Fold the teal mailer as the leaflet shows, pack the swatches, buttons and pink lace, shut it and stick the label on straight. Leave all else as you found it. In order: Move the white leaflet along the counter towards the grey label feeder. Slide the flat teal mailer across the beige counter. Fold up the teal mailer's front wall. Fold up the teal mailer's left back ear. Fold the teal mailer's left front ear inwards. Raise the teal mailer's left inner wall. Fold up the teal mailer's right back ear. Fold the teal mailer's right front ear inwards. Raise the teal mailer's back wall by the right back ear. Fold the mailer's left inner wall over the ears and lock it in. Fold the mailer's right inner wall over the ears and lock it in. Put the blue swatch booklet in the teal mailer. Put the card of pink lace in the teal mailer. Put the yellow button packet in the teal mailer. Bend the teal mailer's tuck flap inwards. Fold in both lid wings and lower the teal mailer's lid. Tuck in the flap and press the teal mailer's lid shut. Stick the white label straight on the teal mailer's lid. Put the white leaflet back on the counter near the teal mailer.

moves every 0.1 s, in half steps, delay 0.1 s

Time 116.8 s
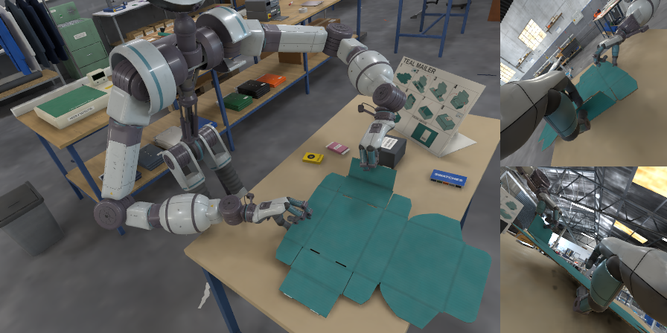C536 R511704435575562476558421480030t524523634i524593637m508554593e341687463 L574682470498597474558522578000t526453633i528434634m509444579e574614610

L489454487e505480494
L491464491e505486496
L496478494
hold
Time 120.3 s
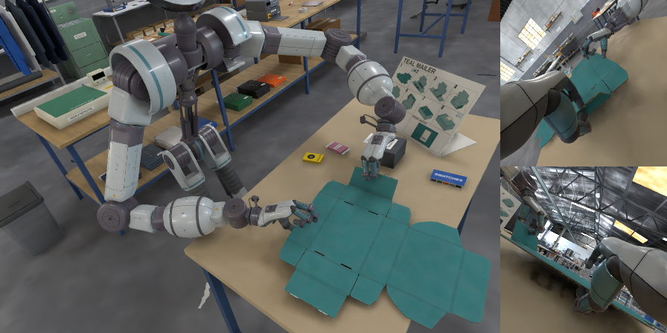C536 R515704431575562476559421480031t524523635i524593637m508554593e346687459 L578698475498597474558522578002t526459634i527429634m509444580e572620611

L511470513t499505500i499495501m500501507e503480513
L514452516t499501500i499498501m500500507e503470515
L508446502505500498500t499504500i499495500m500500506
L494454477511498497500t500501500i500498500
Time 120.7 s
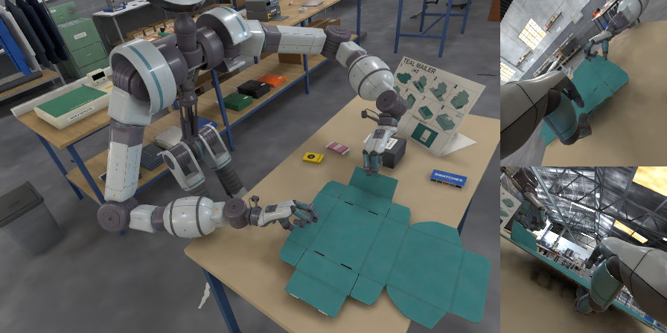C536 R516704431575562476558421480031t524523634i524593637m508554593e346687459 L580692477499597474558522578007t525462633i526424635m509446589e573616614

R500502500 L473476439517498493500t500504500i500495500m500500502
L458496411522498489500t500502500i500497500e525482403
L451508398523498487500t500505500i499495500e525482382
L451508403520496488500t500502500i499498500e518482381
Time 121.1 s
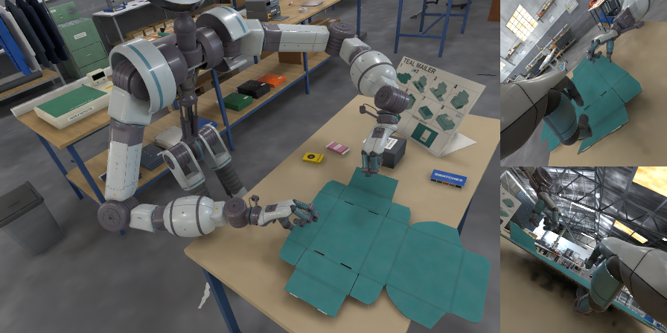C536 R516704432575562476559421480031t524523634i524593637m508554593e346687460 L575686466504599485558510581012t524465633i526420635m509446592e577611601

L457510422515498492500t500505500i499495500e508490401
L467510442510498494500t500503500i500498500
L473516457t500506500i499495500
L475520465501500498500t500503500i500498500
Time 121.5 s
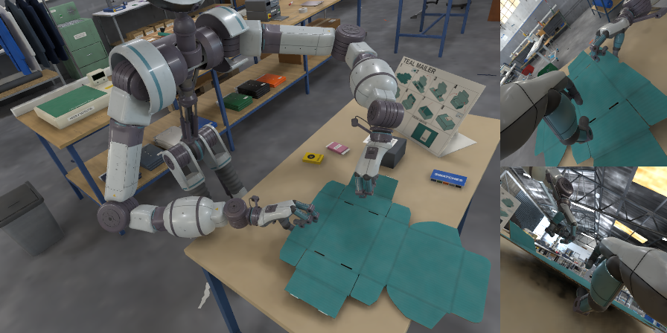C536 R516704431575562476558421480031t524523634i524593637m508554593e346687459 L567688449510599498556496582019t524470633i525415635m509446592e579609579

Rt500501501 L479518467t500505500i499495500
L479518467501500498500t500502500i500498500
L478522468t499505503i499495500
L477522470t500502502i500498500e496508469
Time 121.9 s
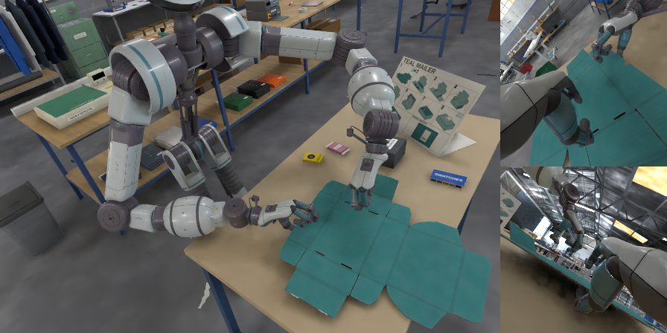C536 R516704431575562476559421480030t524523635i524593637m508554593e346687459 L562693442511599499556495582026t524475633i525411635m509446592e578612571

L479522471t497505507i499495504e494506468
Rt501501499 L480520469t499502504i499498502e494510468
L480522469t497505507i498495506e491514469
L481532472t499502504i499498503e490518470
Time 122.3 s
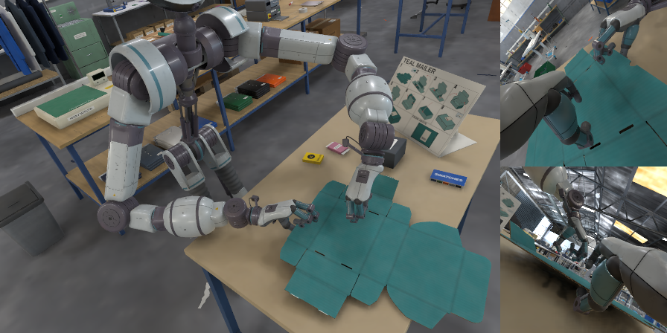C536 R516704431575562476559421480030t524524635i524593637m508554593e346687459 L556698434511599499556494582033t522479639i524406638m509446592e576615561

L487528477t498504507i498496507e491516478
Rt500499500 L490534488t500504509i498494511e492518485
L496536495t501509509i499493512e493518492
L498534499t500510506i499491508e493518496
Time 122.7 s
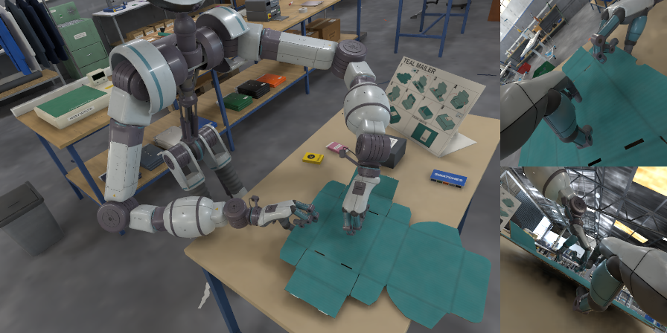C536 R515704431575562476559421480030t524523635i524593637m508554593e346687459 L554705430511599499556494582043t521485649i521398650m509446592e574619557

R503500499500496504500 L499536502t501511503i500491503e493518496
R505502498503492508500t500501499 L500540500t501511500i501483500e493518496
R506502492505492512500 L500550500t502512500i501476499e492522494
R506506492504492513500 L500556500t500511500i501472497e492522489
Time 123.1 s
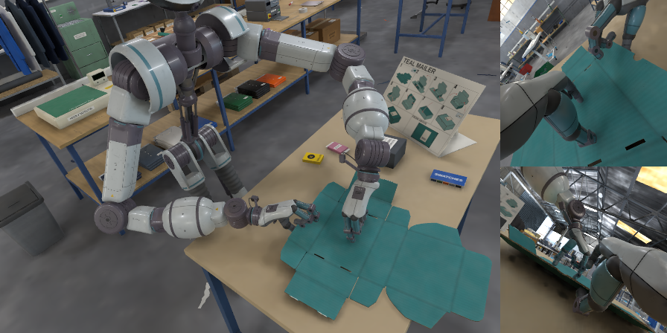C536 R516704432574564478561423482032t524521636i524593637m508554593e346684453 L554709430511599497556497583056t522497654i521396655m509446592e573621557

R507502490504492513500t500503498 L499548502t499506500i503479495
R507504490504492513500 Li504489497
R508502488503492513500 Lt501498500i503502501
R508502488503494511500 Lt501491502i502512504m500500497
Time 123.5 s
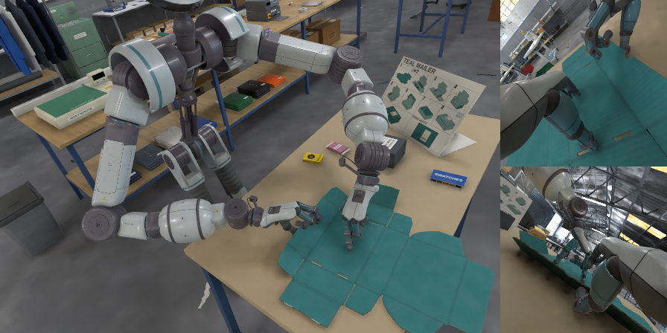C536 R516706431568571485570430484031t525522634i524593637m508554593e348672432 L554711429511599496556498583078t520507653i519372653m509446592e573623557

R507502490503496508500t499502499 Lt501484503i502520505m500501496
Lt501480503i503522505
R505498491t498502499 Lt502482503i504519505m500500496
Lt502484503i504516504m500500496
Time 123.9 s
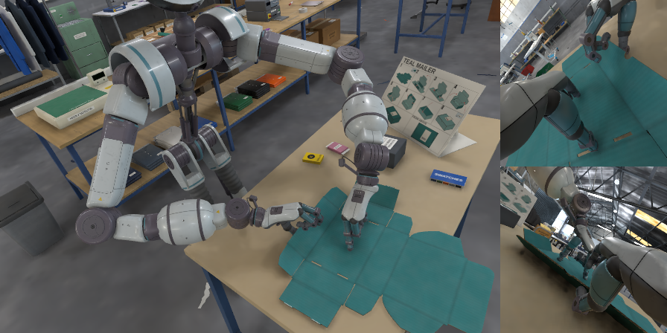C536 R516707430566574487573433485030t526523634i524593637m508554593e350668427 L553711429510599495556498583074t519506654i518377654m509447589e573623557

Rt497502500 L505538507t502488502i503513503m500500496
R505498489502506505500t496502500 Lt502490501i503512503m500500496
R504498484504514513500 Lt502491501m500500496
R505500478505520521500t496502499 Lt502492501m500500496
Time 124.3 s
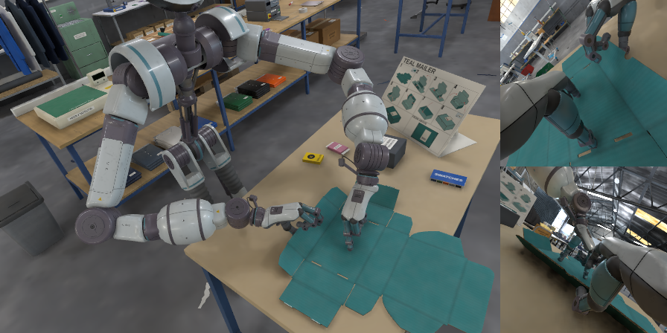C536 R516706430563576486574435481030t525523635i524593637m508554593e351667424 L553711429511599496556498583072t519503654i518376654m509446583e573623557

R504500475508522524500e535468453 Lt502493501i503512503m500499497
R502500474510524525500t496502499e539474459 Lt502494501i503511503
R501498471509526527500 Lt502495501i503510503m500498498
R506490467509528522500 Lt502496501i503509503
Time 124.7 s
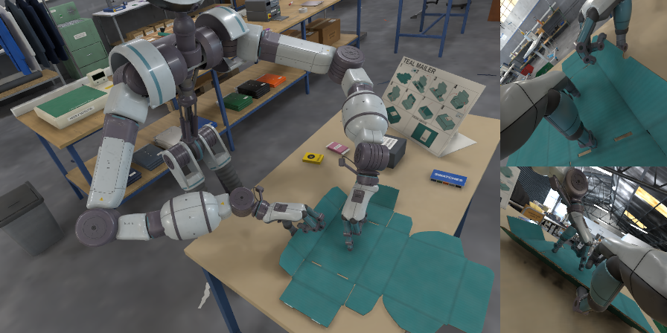C536 R516707426550585481578447467030t524523635i524593637m508554593e356663418 L553711429511599496556498583072t520503654i518375654m509445580e573623557

R508482462509530518500t497501500i500501501 Lt502497501i503508503m500499500
R510480458507526517500 Lm500500501
R514478455506520514500t496500502i499502503
R523474451505512512500t497498505i499503505 Lt502496501i503509503
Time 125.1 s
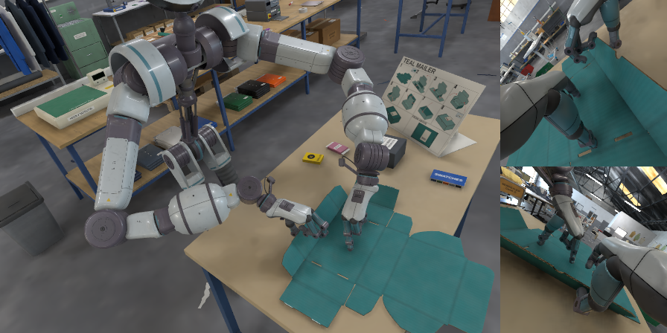C536 R515704420534592479575460448032t524522636i524594637m508554593e365664416 L553711429511599496556497583073t520502654i518375654m509444579e573623557

R529474448506506510500t496501503i499501502 Li503510503
R537480445510502516500t495499507i499503506e550468465 Lt502495501m500500499
R544488446515500523500t495502505i499501501 Li503511503
R542500454520498526500t494502506i499504506 Lt502493501
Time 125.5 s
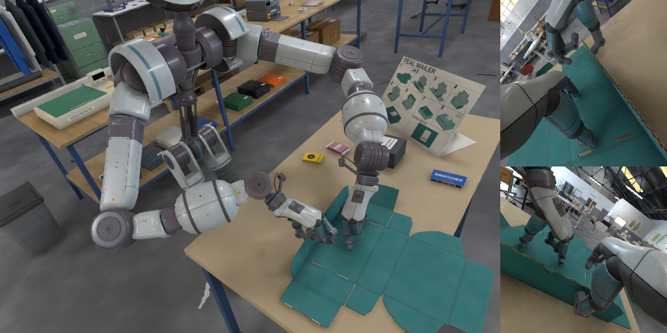C536 R520699411524595482575470441040t521516642i523597642m508554593e374660411 L553711429511599496556497583072t520503654i518376654m509444579e573623557

R535514466523498530500t497507502i500501502
R533516472523500530500t497505503i499503507
R531520475521500529500t500508500i499501502
R530522477521500529500t501507502i499504507
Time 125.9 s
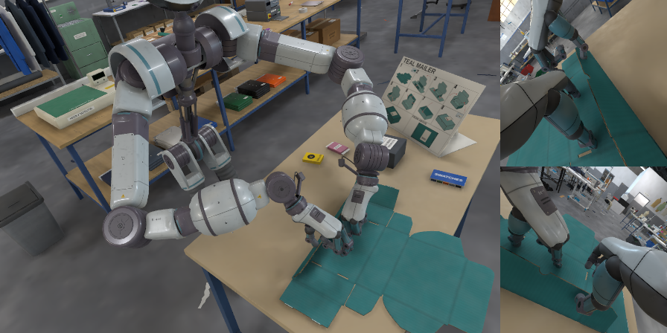C536 R526701405504600498579496439043t518514648i522600648m508554593e389655406 L553711429511599496556497583073t520503654i518377654m509444578e572622557

R528526476521500529500t502506502i500501502 Lt502494501i503509503
R524528479520498526500t503503503i501503503
R522532484519498525500t502506502i500500501e562488498
R517538489514500521500t499506502i500504502e549494501 Lt502495501i503509503
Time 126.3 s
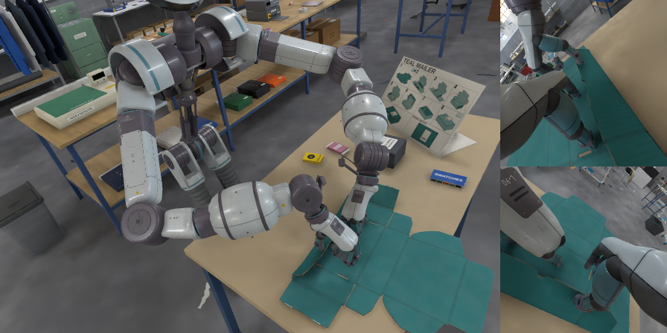C536 R530705401481597515577524441049t519511651i522605653m508554593e407652405 L553711429511599496556497583073t520503654i518376654m509444578e572623557

R511540492511500514500t503503502i500506501e532502508 Lt502496501i503509503
R505534494t504504502e512506506 Li503508503
Rt505506502i500509500
Rt505508501i500511499
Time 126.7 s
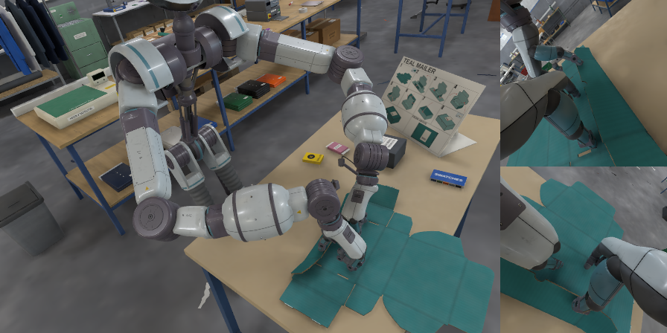C536 R531707401474594521575534443055t519504653i521603655m508554593e411651405 L553711429511599496556497583072t519503654i518376654m509444578e572623556

Ri500513499
Ri500514499
Ri500515499
Rt505508501i500517499 Lt503495501i504509503
Ri500518499
Ri500519498
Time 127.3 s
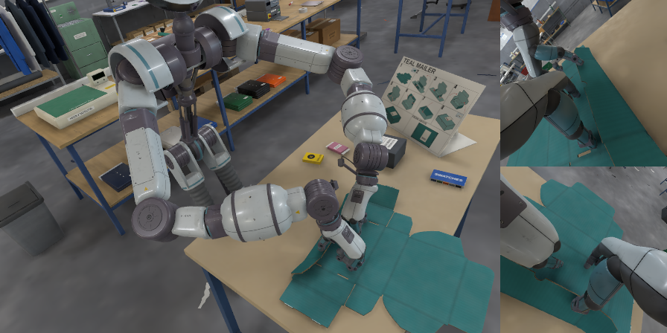C536 R531707401474594521575533443055t521504653i522604655m508554593e411651405 L553711429511599496556497583073t519503654i518376654m509444578e572623557

Ri500521498
Rt504508501i499522497
Ri499523497
Ri499524497
Ri499525496
Ri500526496 L506532505
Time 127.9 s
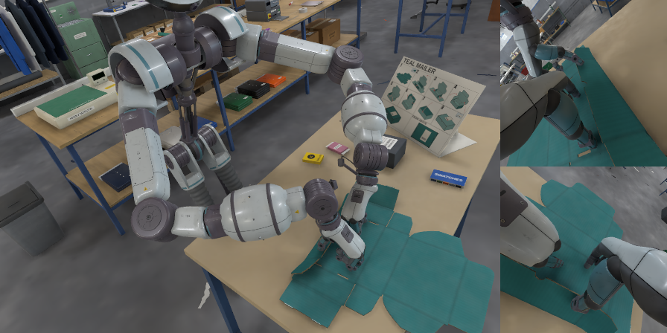C536 R531707401474594521575533443054t521505653i522605655m508554593e411651405 L553711429511599496556497583072t519503654i518376654m509444578e572623557

Rt505507501i500526495 L506510505
Ri500526495 L506482505t503494501i504511503m500500501
L513460502504502500500t501490501i503516503
Ri500525494 L519448498504502502500t500487501i501515502e509466505
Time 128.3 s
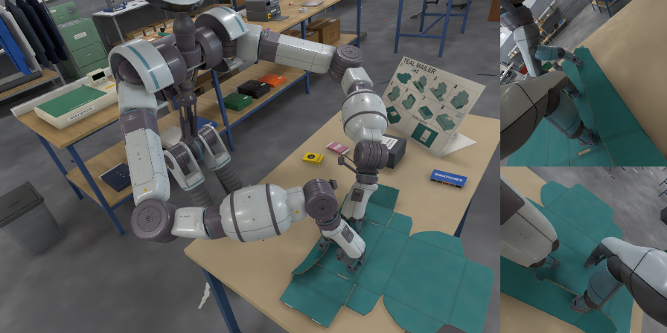C536 R532706400475595520576532443057t522505653i522610655m508554593e411651405 L553708430511599497556496583062t521497655i521386657m509444579e574620558

R500536500504502506500t503506501i500524495 L524468501503500504500t500485500i501515501e506476505
L530488502502500505500t500513497i500487497m500502514
R499538497t501503501i500518496 L531502505502502505500t500514497i499485496
Rt499501500i500508499 L535502502500502504500t500510498i499488497
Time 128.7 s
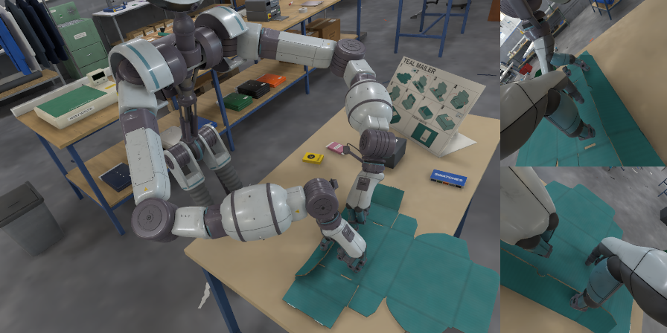C536 R532706401475595520576532443057t524508654i521616654m508554593e411651405 L557701431509600498557496582046t521487655i522396658m509445583e575617560

Rt498503500i500496501m500500499 L535504502500500504500t500499499i500500499
Ri500493501m500500497 L534502504500500504500t500495500i500505500
Ri500494501m500500496 L531502505500502504500t500494500i500505500
Rm500500496 L531502505500502504500t500494500i500505500
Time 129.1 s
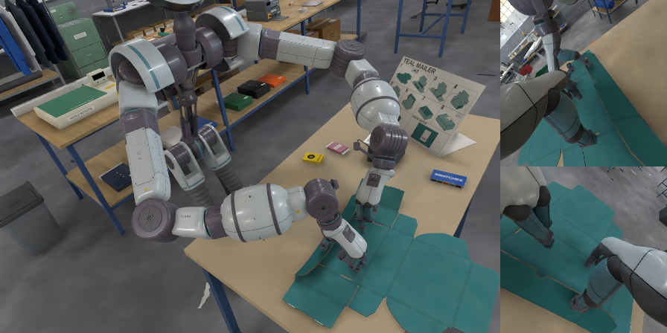C536 R533707400476595520576531442058t523504654i521611655m508554591e411651405 L565699433506600497558499582058t521495653i521387655m509446593e575618562

L532502503502500505500t500495500i500505500
L532502503499500506500t500496500i500505500
Ri501496500m500500499 L532500503500502504500t500496498i500505500e501500503
L533502506500502504500t500496496i500505497e502498501
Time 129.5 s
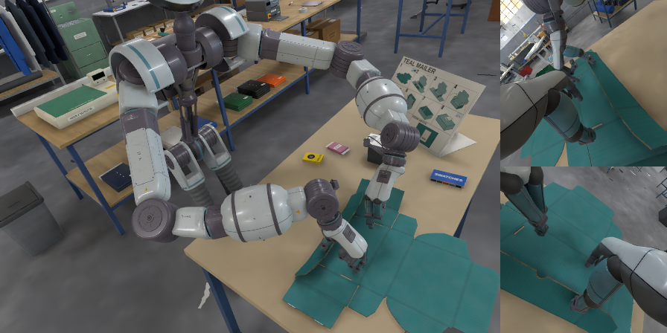C536 R533707400477595520576530442059t523504654i521611655m508554588e411651405 L571698434502600496558502581049t521489653i521393655m509446593e575619563

L532502503500500504500t500495492i500505494
L533506506500500504500i501505492
L535508507500500504500i501504492
Rm500500499 L542516510500500504500t501497494i501504492
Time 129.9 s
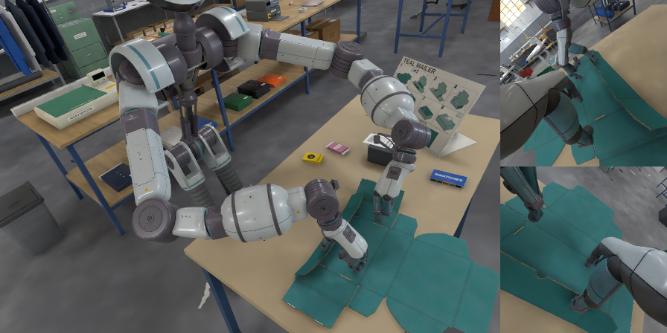C536 R533707400477595520576531442059t523504654i521611655m508554587e411651405 L577698436499600496559504581040t522483646i522400649m509446593e575620563

L554534517t502494490i501504492
Rm500500498 L561548520501502503500t502494490i502504492
L553554518t501495493i501504494e490520488
Rm500500498 L538554513t500499501i500502500m500500499e491518486
